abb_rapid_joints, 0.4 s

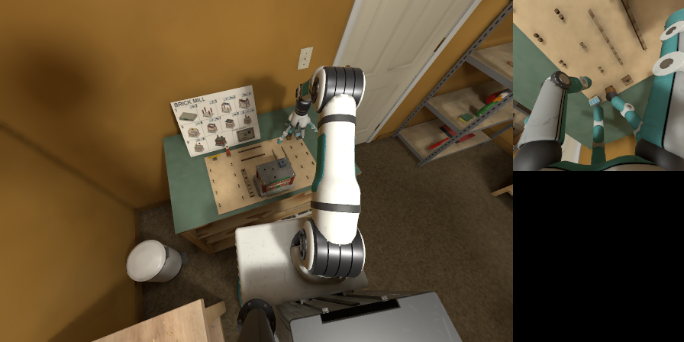R joints 13 56 78 0 47 -23, 676 -143 120, -2 0 -100, 99 17 -2, 46, tips 0 -31 147, 113 -37 129, 18 25 146, -18 25 147, -111 -36 131. Torso joints 830. Base. Camera 10 175 920, 50 -8 -86, -16 -99 0
MoveAbsJ [13.1,55.9,77.6,-0.2,47.4,-22.7], vmax, fine, tool0;
g_MoveTo 45.7;
Set_thumb [0.0,-30.9,146.8];
Set_index [112.6,-36.6,129.2];
Set_middle [18.0,25.1,146.5];
Set_ring [-18.0,24.9,146.8];
Set_little [-111.4,-36.0,130.6];
Set_torso [829.6];
Set_base [0.0,0.0,0.0];

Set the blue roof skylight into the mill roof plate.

MoveAbsJ [15.2,72.3,52.6,-0.1,55.1,-24.9], vmax, fine, tool0;
g_MoveTo 46.1;
Set_index [112.3,-36.6,129.6];
Set_middle [18.5,25.7,146.5];
Set_ring [-18.1,25.1,146.7];
Set_little [-113.3,-37.0,128.6];
Set_base [0.0,0.1,0.0];
